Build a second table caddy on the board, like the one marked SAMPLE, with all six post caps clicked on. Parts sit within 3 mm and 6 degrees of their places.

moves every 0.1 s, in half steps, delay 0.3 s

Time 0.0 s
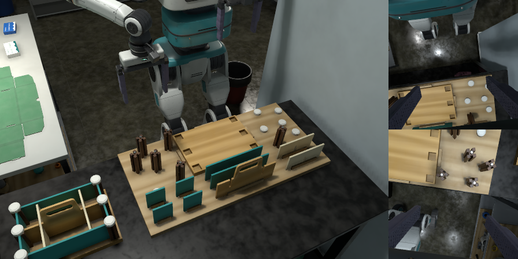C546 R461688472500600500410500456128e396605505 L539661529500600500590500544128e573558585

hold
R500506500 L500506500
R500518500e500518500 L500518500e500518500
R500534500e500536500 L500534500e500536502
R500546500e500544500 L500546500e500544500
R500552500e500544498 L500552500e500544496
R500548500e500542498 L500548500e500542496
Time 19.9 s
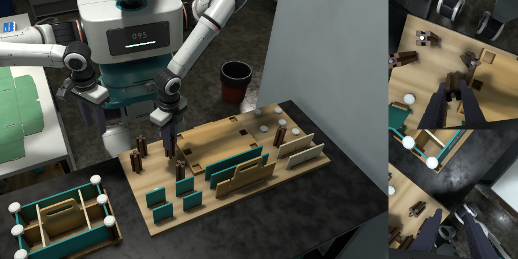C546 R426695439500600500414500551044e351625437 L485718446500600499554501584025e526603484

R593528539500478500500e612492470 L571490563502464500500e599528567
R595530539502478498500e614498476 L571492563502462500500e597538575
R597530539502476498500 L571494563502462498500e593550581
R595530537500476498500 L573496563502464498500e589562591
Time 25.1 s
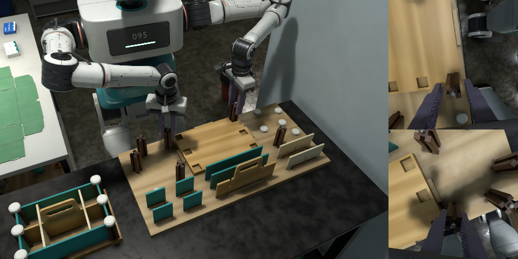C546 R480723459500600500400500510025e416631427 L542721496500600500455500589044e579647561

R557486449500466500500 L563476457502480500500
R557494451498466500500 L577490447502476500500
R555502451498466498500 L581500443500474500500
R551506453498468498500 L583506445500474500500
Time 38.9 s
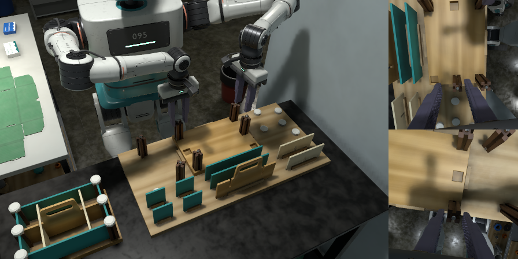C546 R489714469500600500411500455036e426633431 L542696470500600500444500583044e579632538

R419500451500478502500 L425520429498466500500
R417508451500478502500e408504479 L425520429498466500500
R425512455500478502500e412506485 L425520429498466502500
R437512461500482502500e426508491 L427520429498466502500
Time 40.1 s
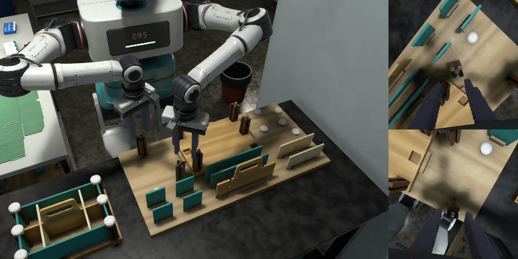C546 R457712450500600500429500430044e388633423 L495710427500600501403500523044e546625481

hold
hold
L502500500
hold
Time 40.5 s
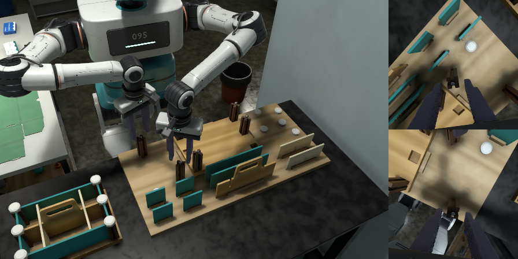C546 R457712450500600500429500430044e388633423 L492712424500600500402500519044e541626478

hold
L500518500500498500500
L500538500
L500552500
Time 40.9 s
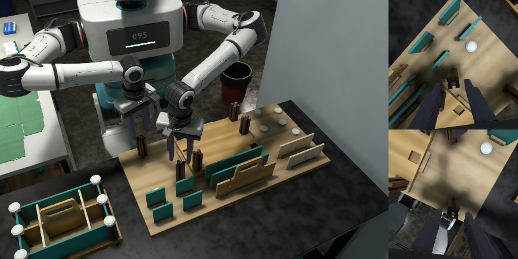C546 R457712450500600500429500430044e388633423 L492712424500600500402500519044e541626478

L500554500
L502542500
L500524500
L500512500
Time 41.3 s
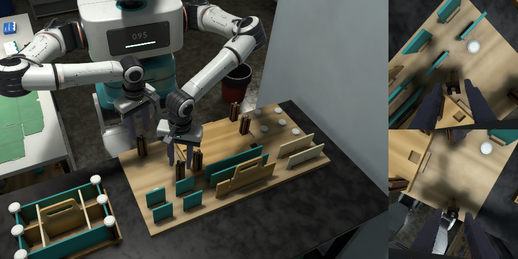C546 R457712450500600500429500430044e388633423 L492721424500600500402500518044e541630477

hold
hold
L500498500500500500460
L500498500500500500460
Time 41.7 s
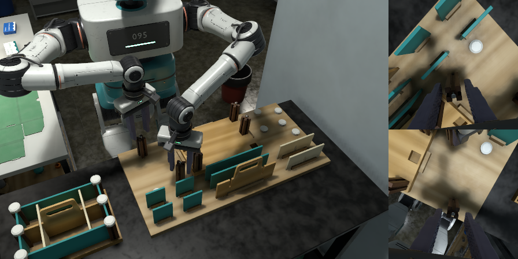C546 R457712450500600500429500430044e388633423 L492726424500600500402500518044e541633476

L500500500500500500460
L500500500
hold
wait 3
L500500500500500500474
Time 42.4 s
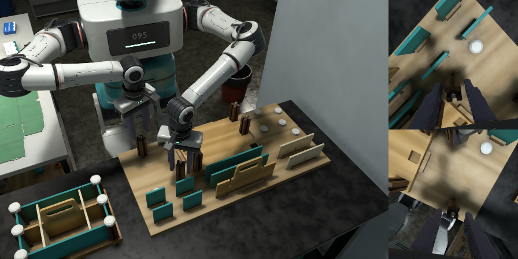C546 R457712450500600500429500430044e388633423 L492726424500600500402500518044e541633476

hold
L500498500
L500486500
L500470500
L500444500
L500420500
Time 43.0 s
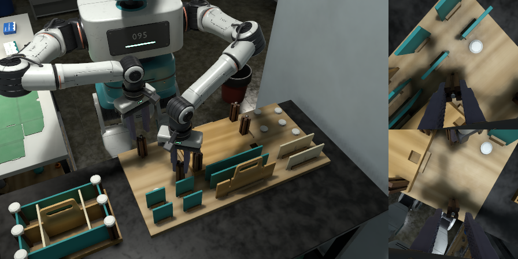C546 R457712450500600500429500430044e388633423 L492726424500600500402500518025e541633476

L502406500
L506406504500502500500
L522420514500510500500
L544438525500518500500e532468536
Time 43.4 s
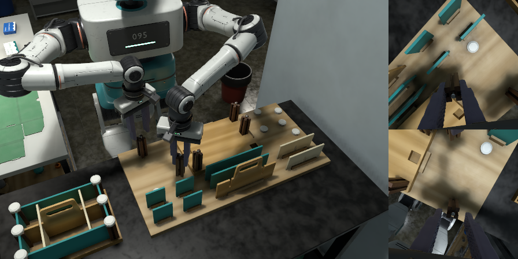C546 R457712450500600500429500430044e388633423 L492714424500600500402500518025e542627478

L565462537502526500500
L581484547502532500500
L587502549502534500500
L587510549502534500500
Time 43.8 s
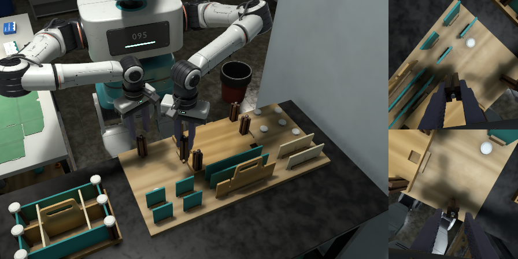C546 R457712450500600500429500430044e388633423 L497696427500600499403500526025e546619484

L587518549502534498500
L587524549500534498500e553520569
L585530549500534500500e547524569
L583532547502534500500e543530567
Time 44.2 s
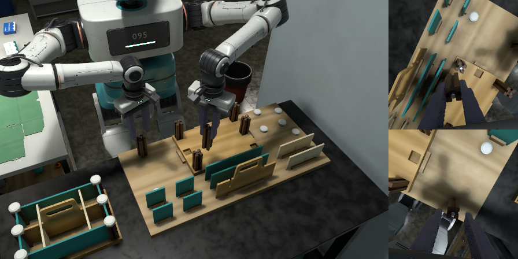C546 R457712450500600500429500430044e388633423 L516695437499600500413500549025e561621498

L581538547502534498500e537532565
L579542545500532498500e531532564
L577544543500530500500
L573546541502528500500
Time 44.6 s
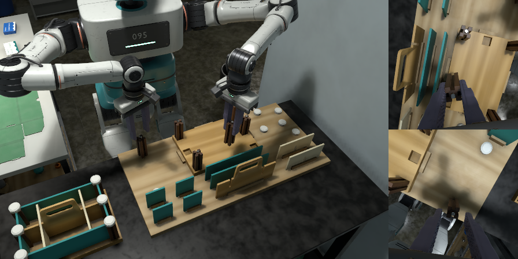C546 R457712450500600500429500430044e388633423 L535701448499600500429500570025e572627513

L560546535502524498500
L544542525500518498500
L526532514500510500500
L512522506500504500500
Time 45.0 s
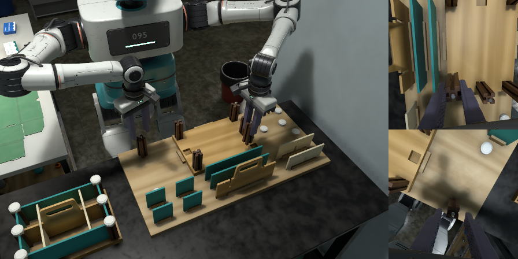C546 R457712450500600500429500430044e388633423 L552711457499600500447500585025e579635527

L504514502
hold
L500502500
hold
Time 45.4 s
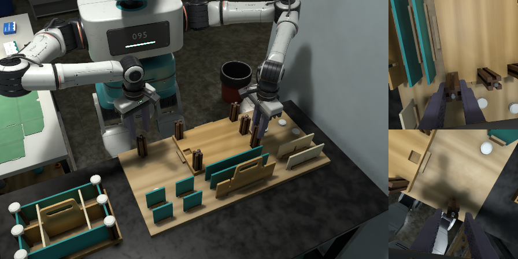C546 R457712450500600500429500430044e388633423 L559719461500600500455500589025e580639532

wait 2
L500500500
L500502498
L500506498
L500510500
L500510500
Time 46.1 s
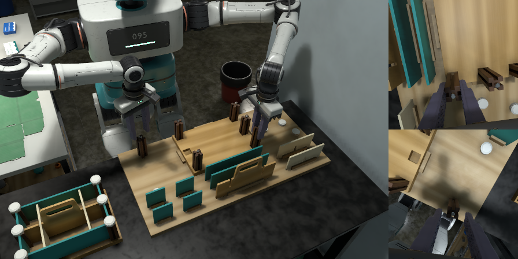C546 R457712450500600500429500430044e388633423 L559720461500600500455500589025e580639532

L500510500
L500510500
L500510500
L500508500
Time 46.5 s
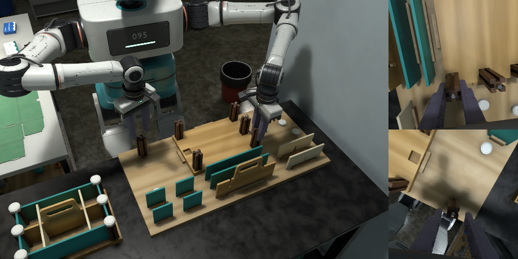C546 R457712450500600500429500430044e388633423 L559721461500600500455500589025e580640531

hold
hold
hold
R500518502
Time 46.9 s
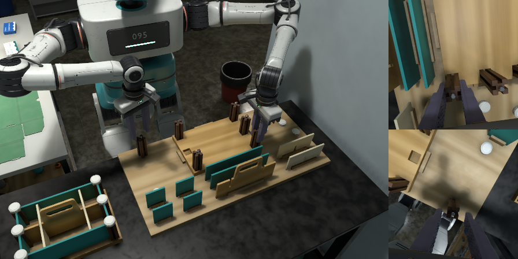C546 R457712450500600500429500430044e388633423 L559724461500600500455500589025e580640531

R500538500
R500552500
R500554500
R500542500
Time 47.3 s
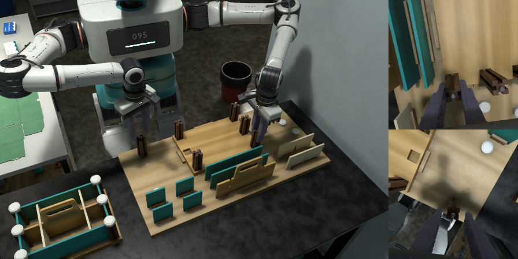C546 R457715451500600500429500429044e388634422 L559724461500600500455500589025e580640531

R500524500
R500510500
hold
hold
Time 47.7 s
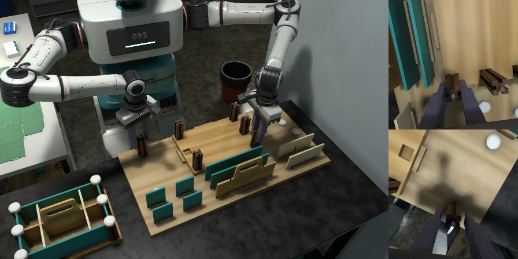C546 R457725451500600500429500430044e390640421 L559724461500600500455500589025e580640531

R500500500500500500460 L500500500500500500519
R500500500500500500460
R500500500500500500460
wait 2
R500500500500500500474
R502498500 L500498500
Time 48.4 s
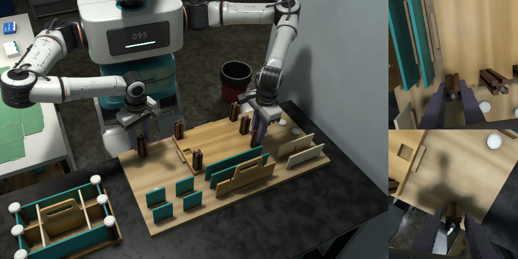C546 R457726451500600500429500430044e390641421 L559724461500600500455500589030e580640531

R508490500500502500500 L500488500
R520480500500506500500 L498474498500500500478
R546474503500510500500 L496452494e498480502
R572470503500516500500 L492436486e494472490
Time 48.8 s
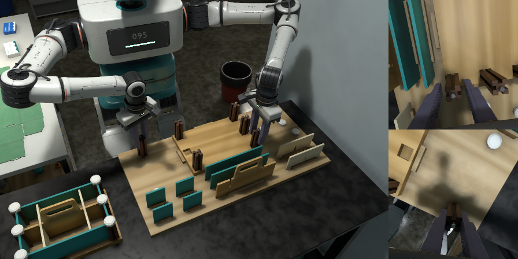C546 R457726451500600500429500430025e390641421 L559723461500600500455500589044e580640531

R588472503500520500500 L484438466e490470470
R596478503498520498500 L473454446
R598486503498520498500 L463480427
R594490505500520498500 L459504417
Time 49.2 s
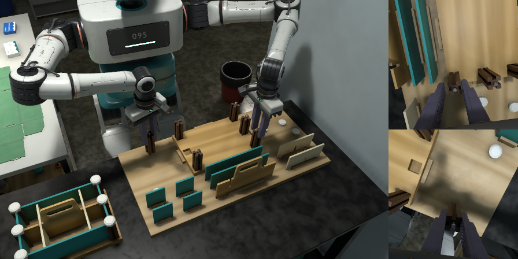C546 R467720451499600500424500435025e399638422 L558714459500600500455500589022e580636531

R580498503500518498500e566502525 L459518415
R564506501500514498500e552502523 L459526421
R542510501500510498500 L465530434
R520514500 L475528446
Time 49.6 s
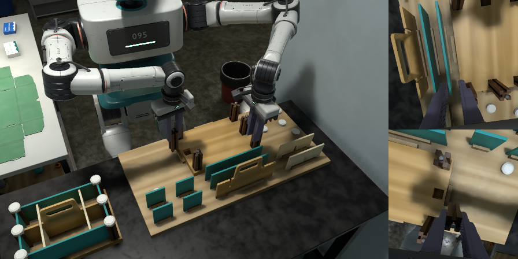C546 R487717452499600500415499448025e418638427 L551708444500600501455499589022e575632515

R508512500 L486524468
R502506500 L494520488
R500502500 L500514500
L500508502
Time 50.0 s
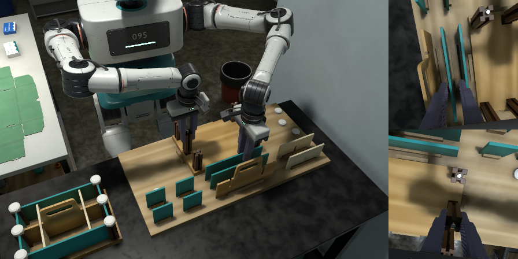C546 R497719452499600500411500455025e427639430 L543714430500600501455499589022e567634499

L500504500
hold
hold
hold
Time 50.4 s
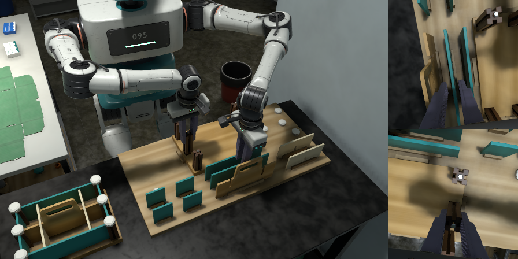C546 R498720452500600500411500455025e427640430 L542717428500600500455500589022e566636498

R500502500
R500504500
R500508500
R500510500
R500510500
R500510500
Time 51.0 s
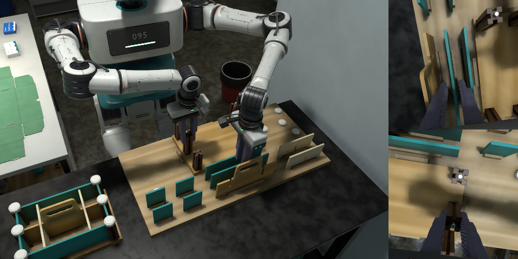C546 R498720452500600500411500455025e427640430 L542718428500600500455500589022e566636498

R500512500
R500510500
R500506500
hold
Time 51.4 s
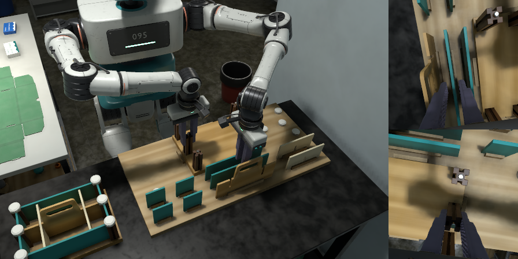C546 R498722452500600500411500455025e427641430 L542718428500600500455500589022e566636498

hold
hold
L500514500
L500532500
